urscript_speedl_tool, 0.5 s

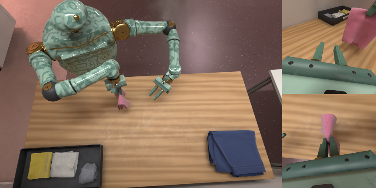R -134 884 351, 9 96 -25, -95 1 -31, 8. L 71 939 348, -65 35 -68, -67 16 72, 30. Base. Camera 1108, 0 93 36, 100 0 0

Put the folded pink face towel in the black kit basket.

speedl(in_tool([-0.018, 0.064, -0.004, 0.00, 0.00, 0.00]), a=5) # right
rq_move(245) # right
speedl(in_tool([0.000, 0.000, 0.000, 0.00, 0.00, 0.00]), a=5) # left
rq_move(186) # left
set_base([0.020, 0.063, 0.004])
